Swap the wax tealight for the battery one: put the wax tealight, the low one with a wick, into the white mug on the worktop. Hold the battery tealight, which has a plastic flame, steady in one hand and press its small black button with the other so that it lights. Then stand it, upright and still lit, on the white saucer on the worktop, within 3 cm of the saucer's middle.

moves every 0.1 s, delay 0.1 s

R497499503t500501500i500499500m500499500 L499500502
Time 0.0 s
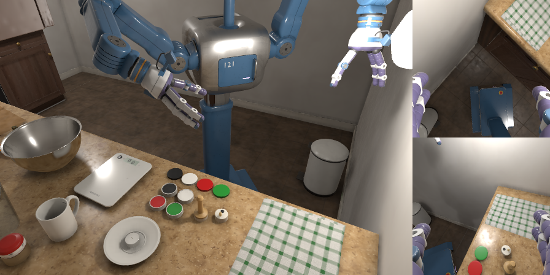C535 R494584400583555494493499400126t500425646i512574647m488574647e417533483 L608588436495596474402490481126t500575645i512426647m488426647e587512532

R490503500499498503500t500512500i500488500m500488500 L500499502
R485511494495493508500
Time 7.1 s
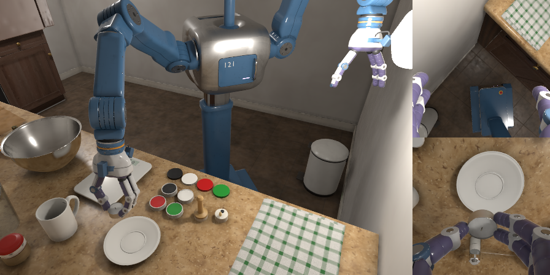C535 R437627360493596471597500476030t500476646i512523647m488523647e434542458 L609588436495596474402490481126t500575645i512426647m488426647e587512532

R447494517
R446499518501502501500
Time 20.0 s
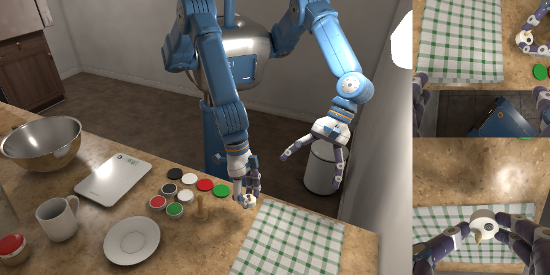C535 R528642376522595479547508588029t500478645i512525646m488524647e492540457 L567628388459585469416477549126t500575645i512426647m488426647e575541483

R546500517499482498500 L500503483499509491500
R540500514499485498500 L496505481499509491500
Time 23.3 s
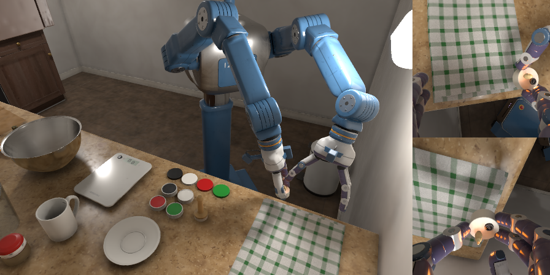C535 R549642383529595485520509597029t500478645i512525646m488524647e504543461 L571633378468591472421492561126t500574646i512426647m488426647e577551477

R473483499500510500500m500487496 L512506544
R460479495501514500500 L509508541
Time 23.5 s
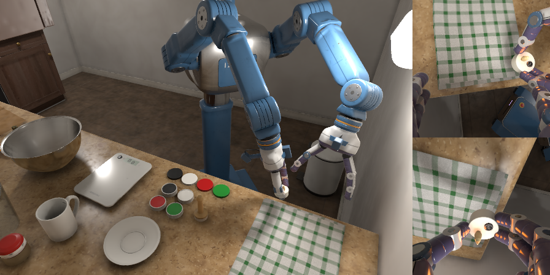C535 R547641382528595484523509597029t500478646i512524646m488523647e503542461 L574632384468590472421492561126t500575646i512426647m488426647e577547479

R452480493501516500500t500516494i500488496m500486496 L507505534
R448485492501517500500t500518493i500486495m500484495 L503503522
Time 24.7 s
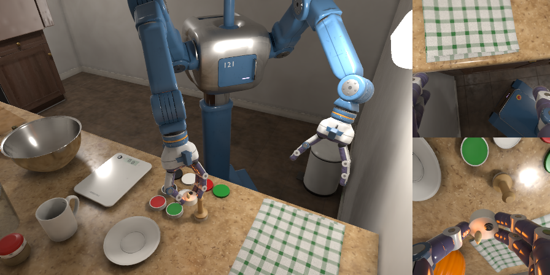C535 R483632369513596475582504557029t500478645i512524646m488523647e457534457 L578636397468591472422491561126t500576646i512426647m488426647e578538485

R444507493501518502500
R445514494501518502500
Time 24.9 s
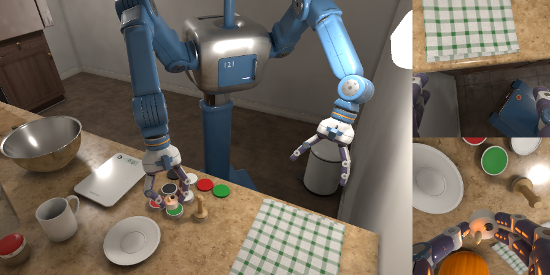C535 R468633365509596475590503543029t500478645i512524646m488523647e446538456 L578636397468591472422491561126t500576646i512426647m488426647e578538485

R448520494501518501500
R455523495502516501500
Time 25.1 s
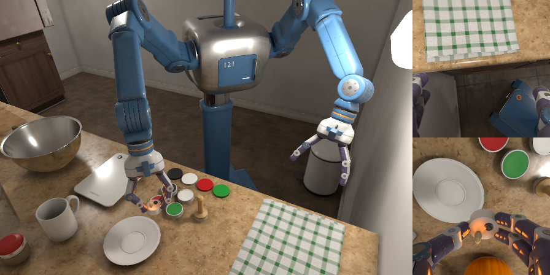C535 R460635364506596475594503535029t500478645i512524646m488523647e443540455 L578636397468591472422491561126t500576646i512426647m488426647e578538485

R465521497501513502500
R479513501500508502500
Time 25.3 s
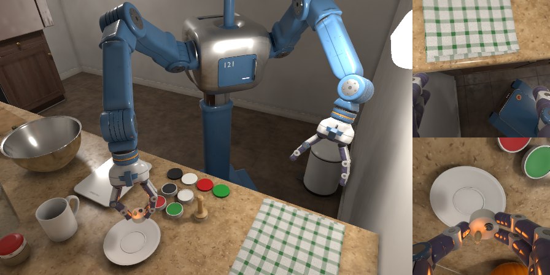C535 R449642361503597476598502521029t500478645i512524646m488523647e438547452 L578636397468591472422491561126t500576646i512426647m488426647e578538485

R491503503500504502500 L499499503
Rt500518493i500486495m500484495
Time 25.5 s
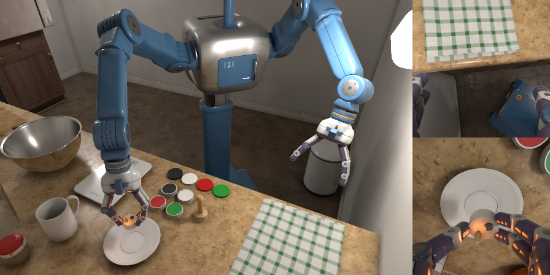C535 R446644361502597476598503518029t500478645i512524646m488523647e438548452 L578636397468591472422491561126t500576646i512426647m488426647e578538485

Rt500514495i500489496m500487496
hold
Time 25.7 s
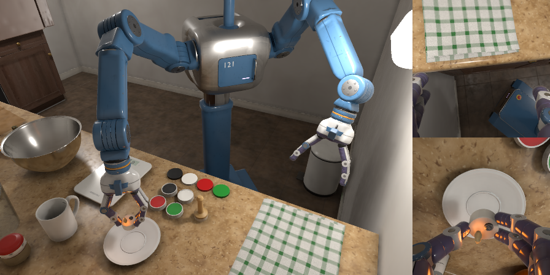C535 R445644361501597476599504517029t500478645i512524646m488523647e438548451 L578636397468591472422491561126t500576646i512426647m488426647e578538485

hold
R497510499
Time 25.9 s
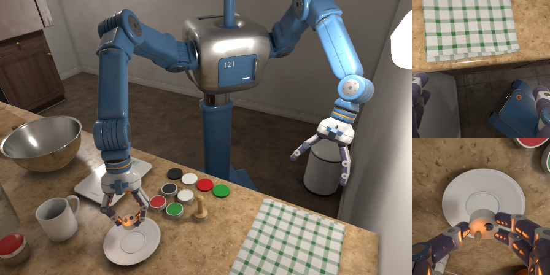C535 R446644361500597476599504517029t500478645i512525646m488523647e438548451 L578636397468591472422491561126t500576646i512426647m488426647e578538485

R497522495500500499500
R498527496
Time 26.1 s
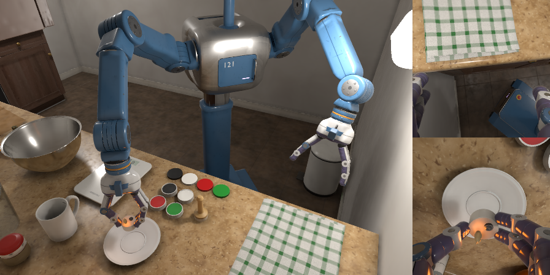C535 R445646360500597476599504517029t500478645i512525646m488523647e439549450 L578636398468591472422491561126t500576646i512426647m488426647e578538485

R498524499
R497517502
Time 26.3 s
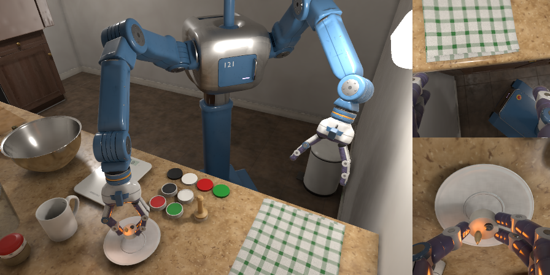C535 R445652358502597476599503517029t500478645i512525646m488523647e441554447 L578636397468591472422491561126t500576646i512426647m488426647e578538485

R497510504t500515495
R497504505i500489497
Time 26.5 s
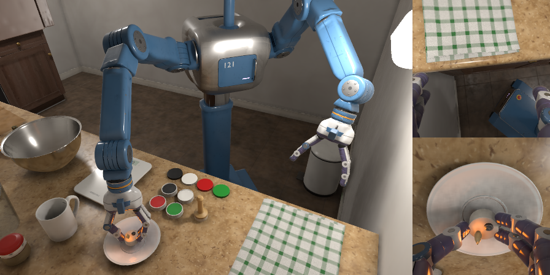C535 R445657357502597476599502517029t500478645i512525646m488523647e442557445 L578636397468591472422491561126t500576646i512426647m488426647e578538485

hold
hold
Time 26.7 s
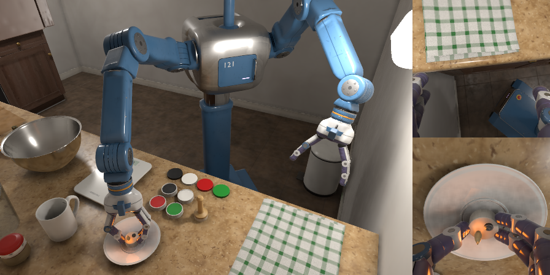C535 R445658357502597476598503517029t500478645i512525646m488523647e442557445 L578636397468591472422491561126t500576646i512426647m488426647e578538485

Rt500511496i500491498m500490497
Rt500504499i500497499m500497499
Rt500499500i500501500m500501500
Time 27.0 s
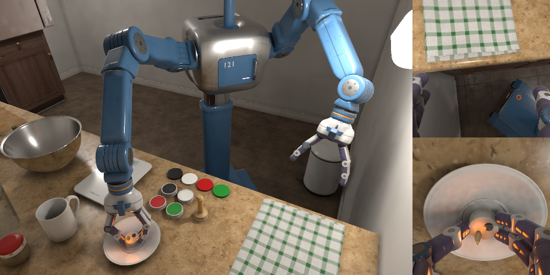C535 R445658357502597476598503517029t500478645i512525646m488524647e442557445 L578636397468591472422491561126t500576646i512426647m488426647e578538485

Rt500497500i500503500m500503500
Rt500495500i500505500m500505500
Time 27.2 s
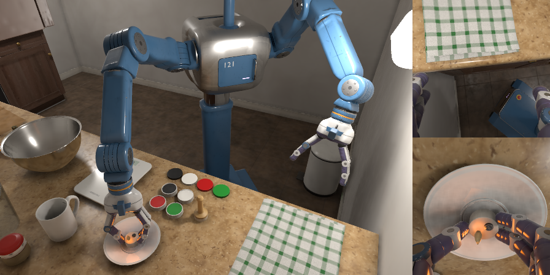C535 R445658357502597476598502517032t500476646i512526646m488525647e442557445 L578636397468591472422491561126t500576646i512426647m488426647e578538485

Rt500491500i500508500m500507500
Rt500493500i500505501m500505500
